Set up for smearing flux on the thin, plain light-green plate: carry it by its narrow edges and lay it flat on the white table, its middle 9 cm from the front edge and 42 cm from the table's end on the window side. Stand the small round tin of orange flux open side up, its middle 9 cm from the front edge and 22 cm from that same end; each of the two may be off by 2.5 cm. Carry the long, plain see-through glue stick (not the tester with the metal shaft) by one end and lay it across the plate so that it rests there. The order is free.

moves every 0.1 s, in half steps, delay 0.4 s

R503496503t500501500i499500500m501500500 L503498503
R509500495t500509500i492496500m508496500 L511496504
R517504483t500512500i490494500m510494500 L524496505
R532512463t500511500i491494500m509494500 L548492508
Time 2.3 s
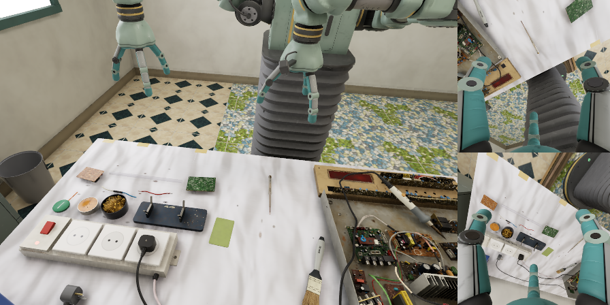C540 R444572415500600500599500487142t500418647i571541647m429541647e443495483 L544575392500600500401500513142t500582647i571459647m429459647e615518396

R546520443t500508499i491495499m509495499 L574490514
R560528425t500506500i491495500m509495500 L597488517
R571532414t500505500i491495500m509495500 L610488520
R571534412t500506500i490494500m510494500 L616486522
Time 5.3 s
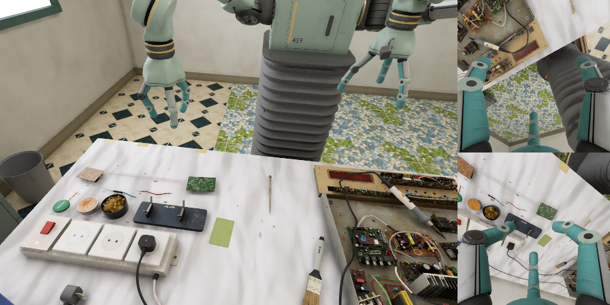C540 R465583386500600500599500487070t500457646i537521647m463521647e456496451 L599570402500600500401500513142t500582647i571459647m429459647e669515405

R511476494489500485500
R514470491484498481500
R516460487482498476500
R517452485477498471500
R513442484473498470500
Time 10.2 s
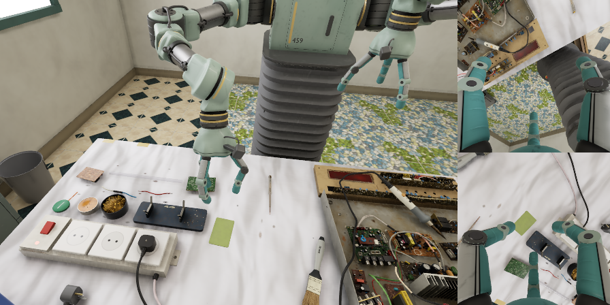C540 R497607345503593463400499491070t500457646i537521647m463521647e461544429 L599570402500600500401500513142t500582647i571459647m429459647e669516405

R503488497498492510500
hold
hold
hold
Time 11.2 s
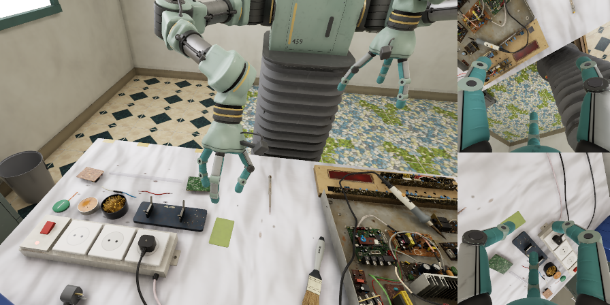C540 R499602341492591460405481474070t500457646i537521647m463521647e467537424 L599570402500600500401500513142t500582647i571459647m429459647e669516405

hold
R501500503 L501500503
R501508503 L501508503
R501522503e507524494 L501522503e499524497
R501536503e507540494 L499538502e499540497
R501552503e506556496 L500552500e499554497
R499556502e506560496 L500556500e499558497
R499554502e506558496 L501554503e499556497
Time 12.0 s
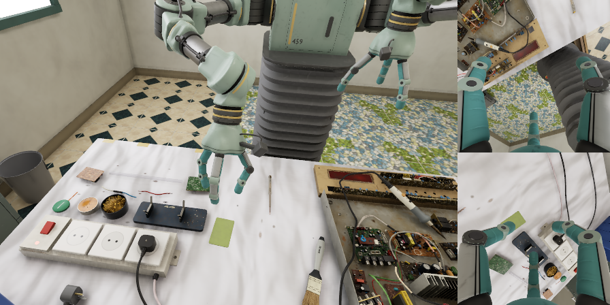C540 R499603341492591460405481474070t500457646i537521647m463521647e467537424 L599571402500600500401500513142t500582647i571459647m429459647e669516405

R501546503e506552496 L500548504e500552500
R501546503e506554496 L500546504e500552500
R501546503e506554496 L501546503e498552499
R501546503e506554496 L499548502e498552499
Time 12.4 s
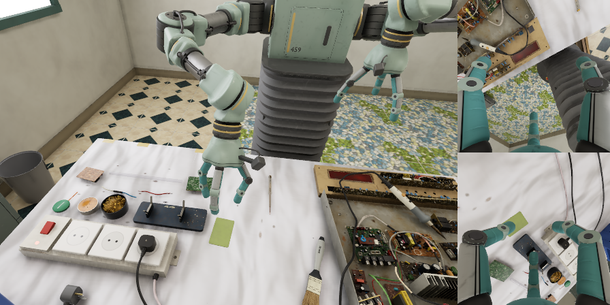C540 R499613341492591460405481474070t500457646i537521647m463521647e467545424 L599580402500600500401500513142t500582647i571459647m429459647e669524404

R501546503e506554496 L500548500e498552499
R501550503e506556496 L499552502e498556499
R501550503e506558496 L501550503e500556500
R499550502e506558496 L501550503e500556500
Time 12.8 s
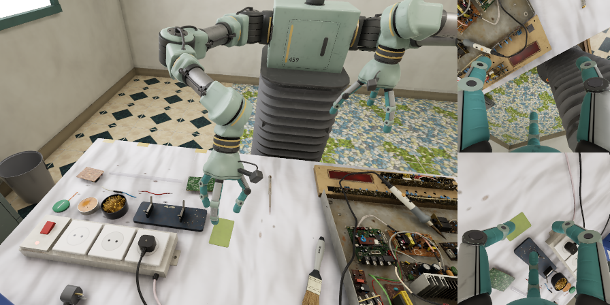C540 R499622341492591460405481474070t500457646i537521647m463521647e467554424 L599589402500600500401500513142t500582647i571459647m429459647e669533404

R499544502e506554496 L501544503e500552500
R499532502e505544498 L501534503e499542502
R501516503e503528499
hold
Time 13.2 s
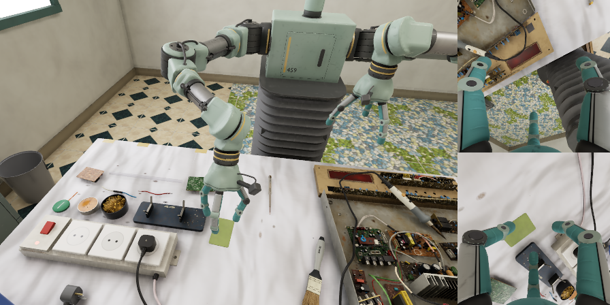C540 R499631341492591460405481474070t500457646i537521647m463521647e467563424 L599599402500600500401500513142t500582647i571459647m429459647e669543404

L499498502
hold
hold
hold
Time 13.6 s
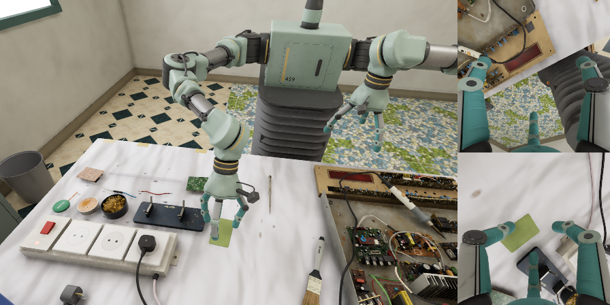C540 R499637341492591460405481474070t500457646i537521647m463521647e467571424 L599604402500600500401500513142t500582647i571459647m429459647e669550405

R504510501
R506522502502500501500
R506534502
R504536501
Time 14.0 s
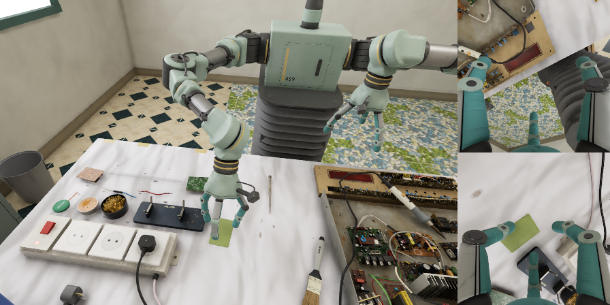C540 R499637341492591460405481474070t500457646i537521647m463521647e467571424 L599604402500600500401500513142t500582647i571459647m429459647e669550405

R502532501
R501524503
R501512503
R501508503
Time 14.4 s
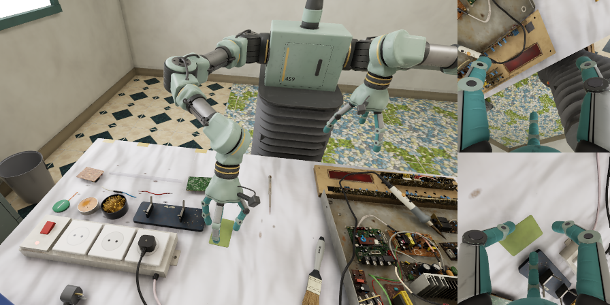C540 R500641341492592461405481474070t500457646i537521647m463521647e468573424 L599604402500600500401500513142t500582647i571459647m429459647e669550405

hold
hold
R499508502t500504500i496498500m503497500
hold
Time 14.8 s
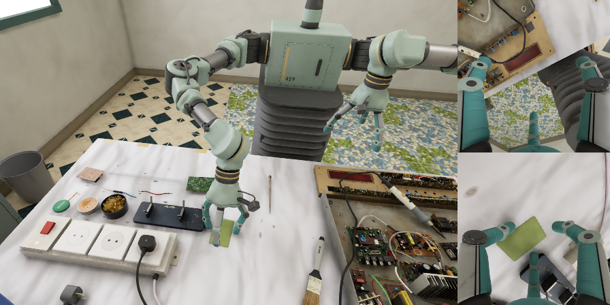C540 R500644341492592461405480474069t500457646i537521647m464522646e469575423 L599604402500600500401500513142t500582647i571459647m429459647e669550405

R499510502t500504500i496498500
Rt500504501i496498500m503497501
Rt500504501i496498500m503497501
R499510504t500504501i496498500m503497501
Rt500505500i496498500m503497500
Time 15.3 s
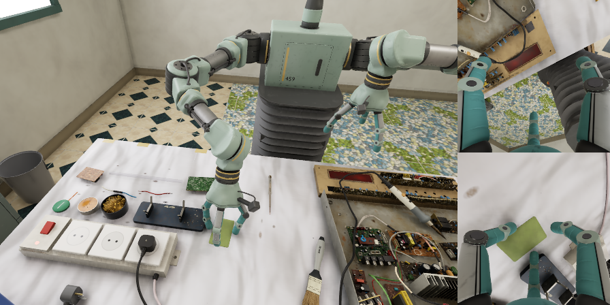C540 R500644341492592461405481474064t500460646i534520647m466521646e469576423 L599604402500600500401500513142t500582647i571459647m429459647e669550405

Rt500505500i496497500m504497500
Rt500506500i496497500m504497500
Rt500505500i496497500m503497500
Rt500502500i496498500m500499500
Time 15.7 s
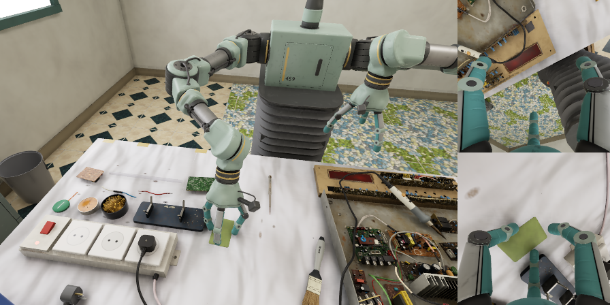C540 R500644341493592461405481474056t500463647i530517647m469519647e469576423 L599604402500600500401500513142t500582647i571459647m429459647e669550405

R495510502t500500499i495498500m499499500
Ri495498500
Ri496498500
R497510503t500499501i496497500
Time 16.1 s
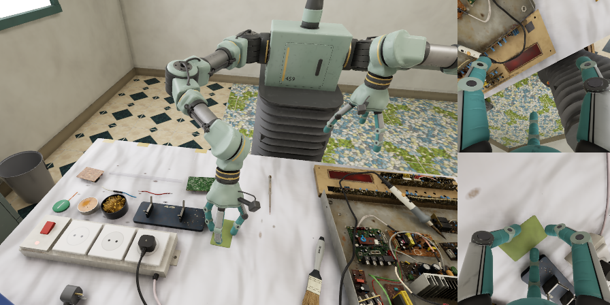C540 R500645341493592461405481474047t500467647i526514647m472518647e469576423 L599604402500600500401500513142t500582647i571459647m429459647e669550405

Ri496497500
Rt500499501i496497500
Ri495498500
Ri495498500
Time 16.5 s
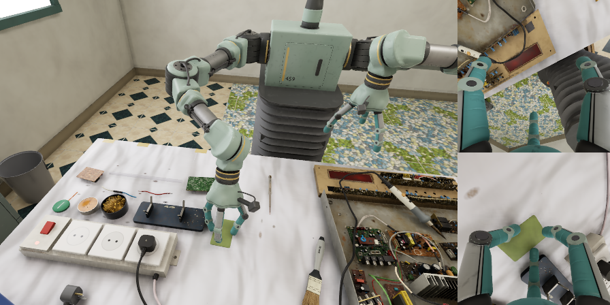C540 R500645341493592461405481474044t500466646i521512647m472517646e469576423 L599604402500600500401500513142t500582647i571459647m429459647e669550405

Ri495498500
R497512503i495497500
Ri495497500
R497510503i495497500
